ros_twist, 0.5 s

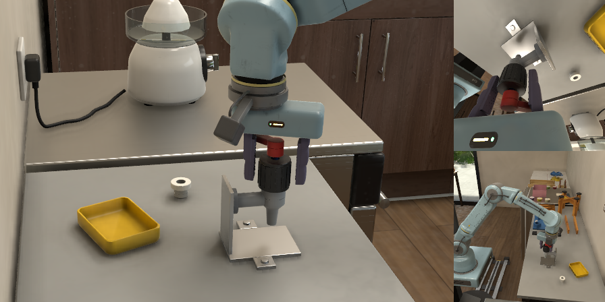R 607 -15 102, 0 0 -100, 93 -36 0, 50. Camera 820 789 495, -20 -89 -41, -98 20 3

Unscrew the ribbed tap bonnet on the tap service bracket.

twist: {linear: {x: -0.039, y: -0.027, z: 0.000}, angular: {x: 0.00, y: 0.00, z: -2.12}}
gripper: {position: 0.050}
